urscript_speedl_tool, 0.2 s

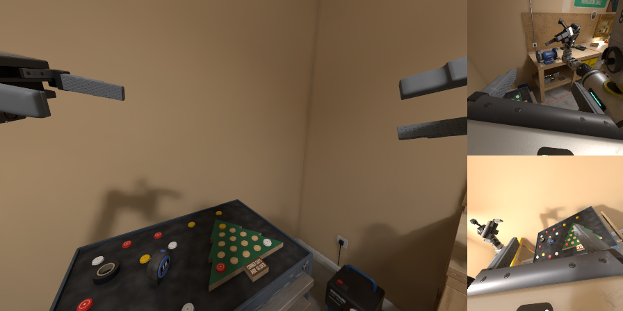R 224 -13 202, -71 22 67, 69 41 60, 110. L -170 -31 186, 97 18 15, 10 24 -96, 110. Base. Head -14 11. Camera 438, 0 20 98, 100 0 0

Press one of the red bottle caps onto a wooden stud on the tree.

speedl(in_tool([0.000, 0.000, 0.000, 0.00, 0.00, 0.00]), a=5) # right
rq_move(0) # right
speedl(in_tool([0.000, 0.000, 0.000, 0.00, 0.00, 0.00]), a=5) # left
rq_move(0) # left
set_base([-0.005, 0.000, 0.15])
set_head([0.00, 0.00])
